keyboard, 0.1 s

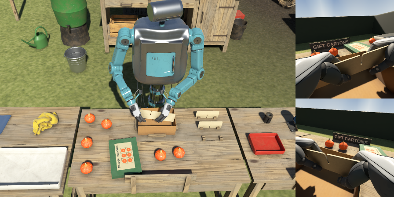R 9 1393 1257, 57 82 1, 4 -2 -100, 6, tips 15 33 124, 16 60 125, 6 47 72. L 95 1395 1261, -61 79 -8, -4 7 100, 0, tips 17 -42 125, 22 -55 125, 5 -53 125. Base. Camera 1468, 2 69 72, 100 -2 0

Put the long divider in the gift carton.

R> r1 thumb 1 -1 0 L> r3 s1 l1
